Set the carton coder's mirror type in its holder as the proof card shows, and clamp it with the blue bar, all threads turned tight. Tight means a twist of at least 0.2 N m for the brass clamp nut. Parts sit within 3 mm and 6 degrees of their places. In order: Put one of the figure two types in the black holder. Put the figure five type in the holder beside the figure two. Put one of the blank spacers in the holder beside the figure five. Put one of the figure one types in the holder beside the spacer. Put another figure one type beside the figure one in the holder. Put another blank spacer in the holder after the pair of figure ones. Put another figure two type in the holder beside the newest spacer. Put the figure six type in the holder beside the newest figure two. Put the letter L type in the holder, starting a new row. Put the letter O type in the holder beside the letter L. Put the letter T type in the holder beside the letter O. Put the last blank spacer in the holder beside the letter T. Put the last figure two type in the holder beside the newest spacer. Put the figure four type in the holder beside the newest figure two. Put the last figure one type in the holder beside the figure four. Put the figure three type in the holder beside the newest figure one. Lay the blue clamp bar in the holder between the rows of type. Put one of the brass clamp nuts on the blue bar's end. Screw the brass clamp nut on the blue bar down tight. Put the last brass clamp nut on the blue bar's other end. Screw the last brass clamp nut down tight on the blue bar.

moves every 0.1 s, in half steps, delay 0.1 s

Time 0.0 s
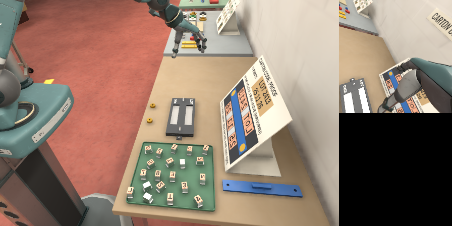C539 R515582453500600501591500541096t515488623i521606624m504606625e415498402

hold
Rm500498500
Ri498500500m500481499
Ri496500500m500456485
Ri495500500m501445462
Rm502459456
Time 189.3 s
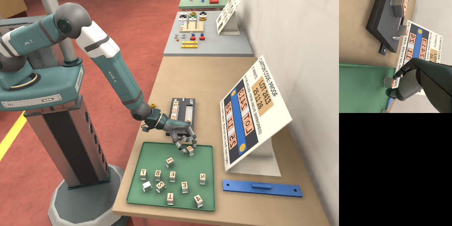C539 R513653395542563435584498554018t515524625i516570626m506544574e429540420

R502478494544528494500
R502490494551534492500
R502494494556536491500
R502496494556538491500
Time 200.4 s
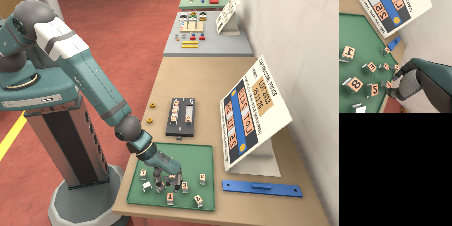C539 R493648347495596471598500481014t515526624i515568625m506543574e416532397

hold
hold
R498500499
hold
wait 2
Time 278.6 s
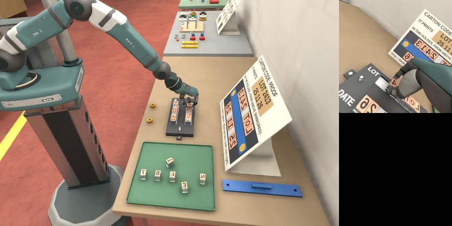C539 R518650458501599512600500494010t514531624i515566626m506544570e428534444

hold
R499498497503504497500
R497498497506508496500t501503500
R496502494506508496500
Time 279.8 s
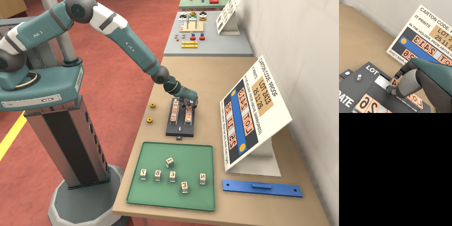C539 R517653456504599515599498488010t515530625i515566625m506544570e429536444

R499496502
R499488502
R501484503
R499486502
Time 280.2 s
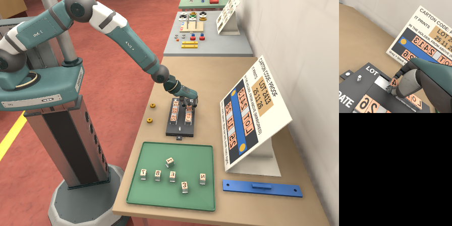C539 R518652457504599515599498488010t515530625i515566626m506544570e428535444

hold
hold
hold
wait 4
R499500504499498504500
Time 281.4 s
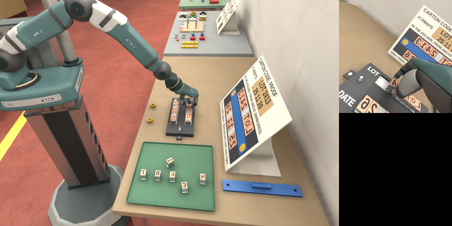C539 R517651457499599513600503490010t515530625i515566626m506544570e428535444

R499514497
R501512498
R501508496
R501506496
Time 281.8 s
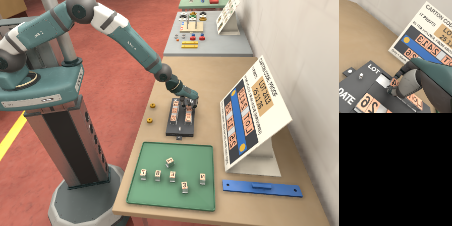C539 R517653457498599513599504491010t515530625i515566626m506544570e429536444

hold
hold
R500500500t501503499
Rt500501500i500499500
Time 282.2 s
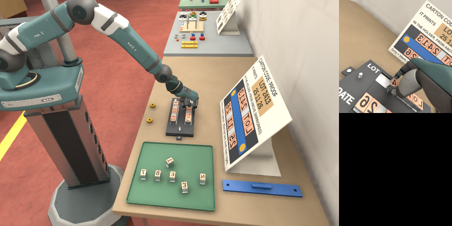C539 R517654457498599513599504490010t515530625i515566626m506544570e429537444

Rt500499500i500501500
Rt500497500i500503500
Rt500495500i500505500
Rt500493500m500500502
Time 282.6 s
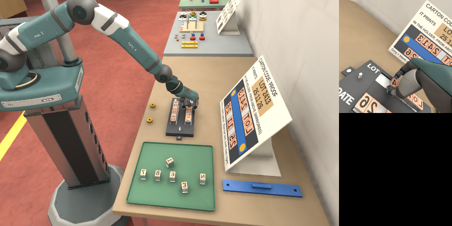C539 R518654457498599513599504490013t515528625i515568626m506544570e429537444

Rt500496500i500502500
Rt500499499m500500502
Rm500500502
Ri500499500m500500502
R500498500m500500502
R501486504
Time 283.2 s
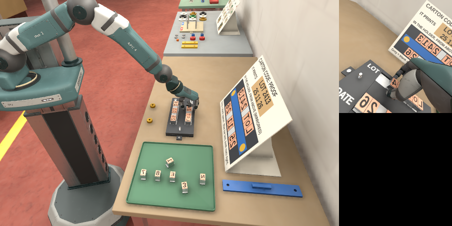C539 R518654457498599513599504490019t515524624i516571626m506544573e429537444

R500474506498498499500t500499500i500500499
R492464491493492496500
R484464465487486494500
R472476425478480489500
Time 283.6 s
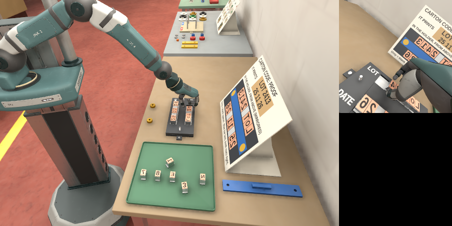C539 R517650457499599511600502493019t515523624i516570625m506544574e428534444

R463492395469478486500
R458502379465476486500
R459502375460476487500
R458504372458478486500
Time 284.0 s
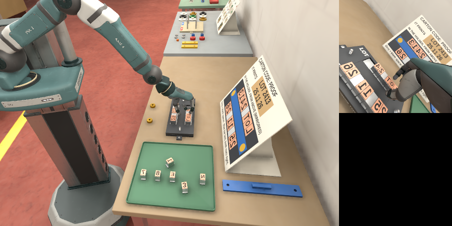C539 R511647437507599492599493508019t515523624i516570625m506544574e424527436

R456504372458480488500
R456504372456482492500
R459504370454482493500
R459506375453484495500
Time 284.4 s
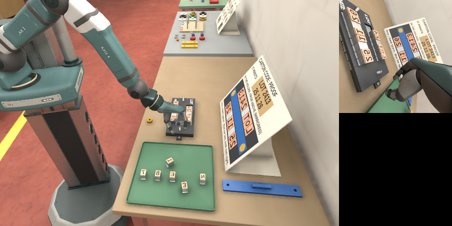C539 R503647410519592465596490526019t515523624i516570625m506544574e421524426

R460508384456488498500
R470506406465492499500
R478504434475494500500
R487502462485496499500
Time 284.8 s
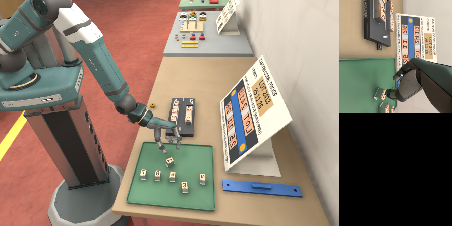C539 R496648387526577442593497537019t515523624i516570625m506544574e420526416

R494500481494498500500
hold
hold
R499498497500500500500
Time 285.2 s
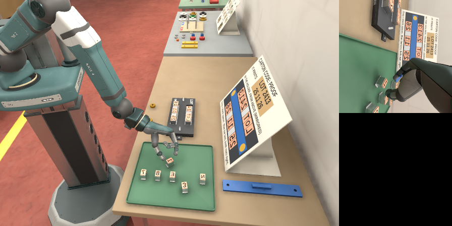C539 R494648382527573437592500539019t515523624i516570625m506544574e420527413

hold
R500500500
hold
R500500500
hold
R500502500
R500512500
R499522502502500501500
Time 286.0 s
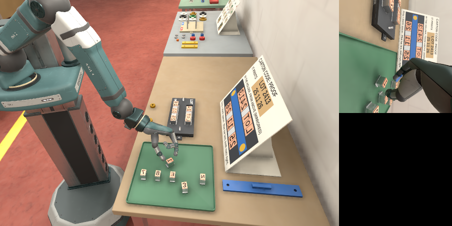C539 R494648382527573437592500539019t515523624i516570625m506544574e420527413

R497528501
R498528499
R500522500
R500514500
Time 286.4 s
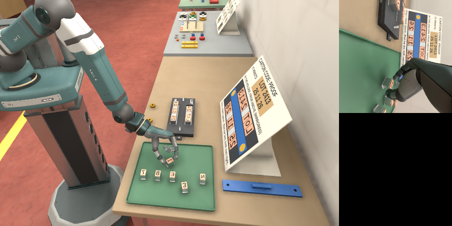C539 R494654382526573437592500538019t515523624i516570625m506544574e422531413

hold
hold
Rt500505500i500497500
hold
hold
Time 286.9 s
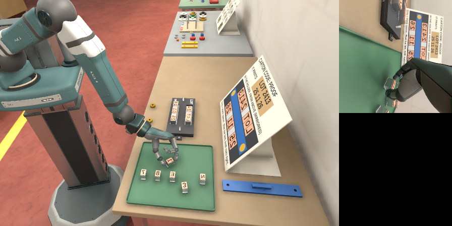C539 R494655382526573437592500538018t515524624i516570625m506544574e423532412

Rt499504500i499497500
hold
Rt500504500i500497500
Rt500499500i500499500
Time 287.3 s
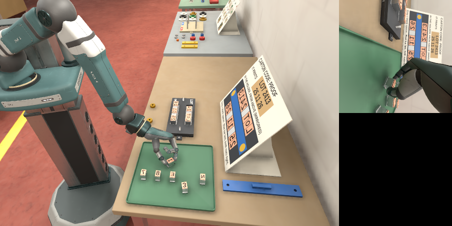C539 R494655382526573437592500538012t515529624i515567625m506544574e423532412

Rt500501500m500500499
Rm500500498
Rt500503500i500498500m500500497
hold
Rt500503499
Rt500503499i500497499m500500499
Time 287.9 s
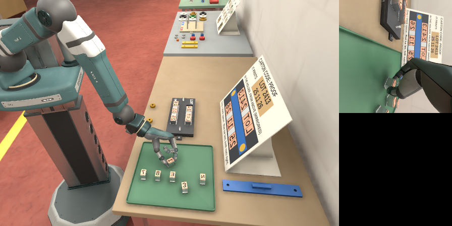C539 R494655382526573437592500538011t515530625i515566625m506544571e423532412

hold
R500500500504502501500
R501502498509506503500
R501500498517512506500
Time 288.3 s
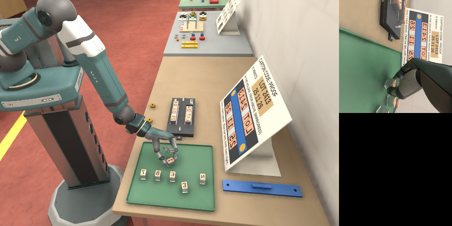C539 R494655382525575438593500537010t515530624i515566625m506544571e423532412

R501500496523516508500
R504498495528522509500
R504498495535528509500
R504498495537534508500
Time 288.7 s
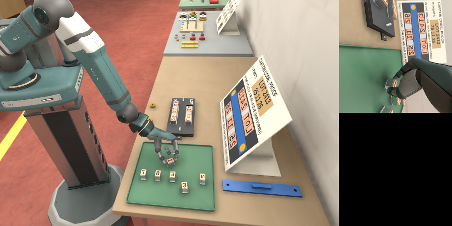C539 R494655381513585450597500525010t514530624i515566625m506544571e422531412

R504500495536536506500
R504500495533536502500
R502500494532538500500
R500500494532540498500
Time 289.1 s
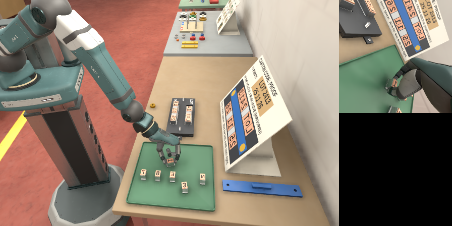C539 R494655381500596471600500499010t514530624i515566625m506544571e421530411

R500500494531540495500
R500502494530540493500
R500502494528540492500
R498502493527542490500
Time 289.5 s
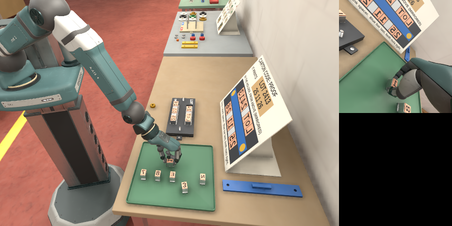C539 R494656381498600493595500470010t514530624i515566625m506544571e420530409

R496502494527542488500t502503500
R496502494526540485500
R495502496525540483500
R495504496523540480500
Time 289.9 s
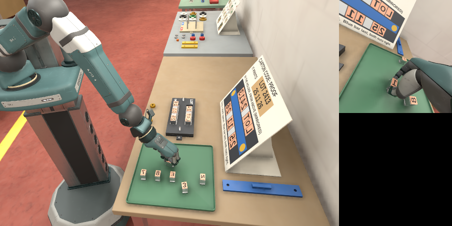C539 R494656381508599512583500444010t515530625i515566625m506544571e420530408

R495504496521536482500
R495504496515522488500
hold
R500492500
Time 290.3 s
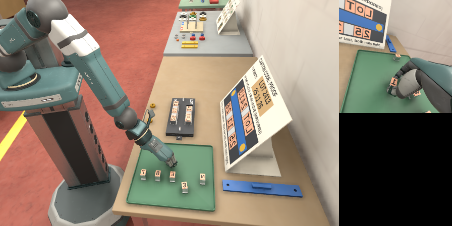C539 R494656381522595521569500427010t516530625i515566625m506544571e420531406

R500478500
R499454502
R501440509500498500500
R511446535500492500500t499503499
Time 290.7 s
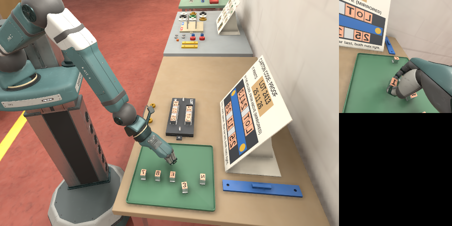C539 R494650381522595521569500428010t516530625i515566625m506544571e418528407

R521466570499486502500
R531484603499478502500
R540494623497474501500
R541498631498472499500
